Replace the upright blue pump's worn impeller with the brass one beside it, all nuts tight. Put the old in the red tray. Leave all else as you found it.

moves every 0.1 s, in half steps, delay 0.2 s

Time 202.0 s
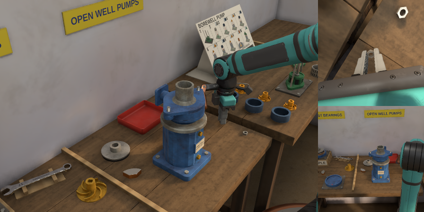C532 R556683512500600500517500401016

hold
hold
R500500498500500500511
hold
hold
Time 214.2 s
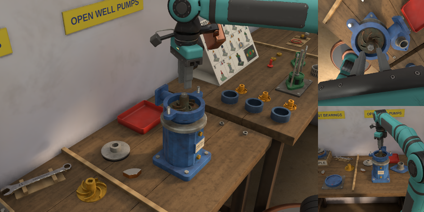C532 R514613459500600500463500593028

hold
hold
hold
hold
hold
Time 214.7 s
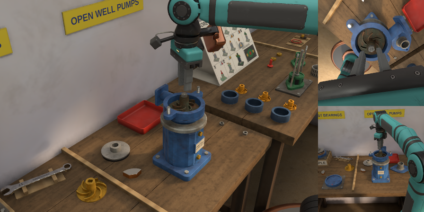C532 R514614459500600500463500593028

R502500500
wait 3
R502506500
R502514500
R502524500
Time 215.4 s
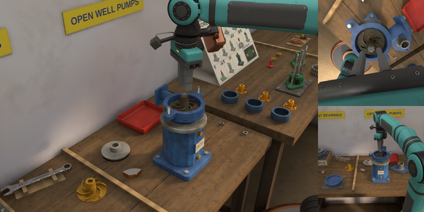C532 R514615459500600500463500593028

R502530500
R502528498
R502520498
R502510498
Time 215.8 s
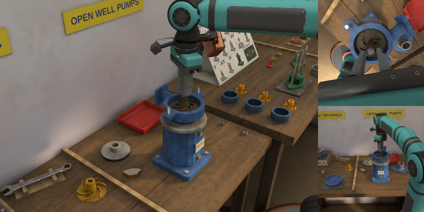C532 R514619459500600500463500593028

R502504500500502502472
hold
hold
hold
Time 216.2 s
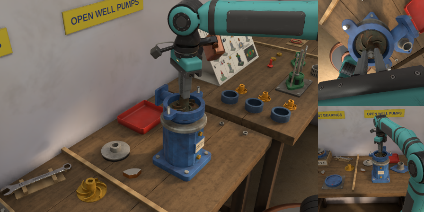C532 R514621459500600500464500593016

R502498500500492500500
R502498500502454500500
R502498500502408500500
R502498498502376500500
R502498498500366500500
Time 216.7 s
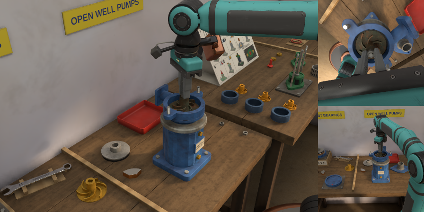C532 R514621459500600500457500590016

R502498500500364500500
R502498500500364500500
R502498500500364500500
R502498500500364500500
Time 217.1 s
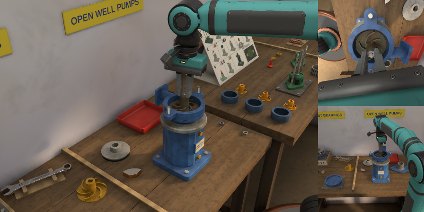C532 R514621459500600500406500535016

R502498500500362500500
R502498500500362500500
R502498498500362500500
R502498498500364500500
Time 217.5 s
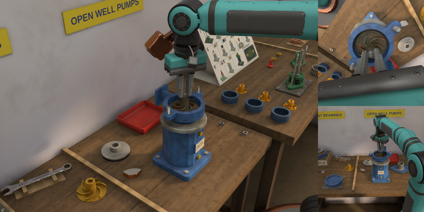C532 R514621459500600500411500455016

R502498498500364500500
R502498500500364500500
R502498500500362500500
R502498500500362500500
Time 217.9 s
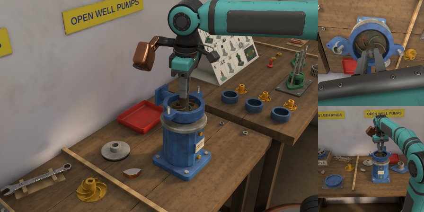C532 R514621459500600500473500404016

R502498500500362500500
R502498498500364500500
R502498498500364500500
R502498498500364500500
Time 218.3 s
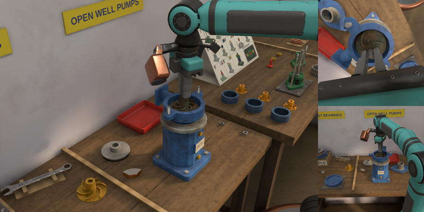C532 R514621459500600500544500410016

R502498498500362500500
R502498500500362500500
R502498500500362500500
R502498500500364500500
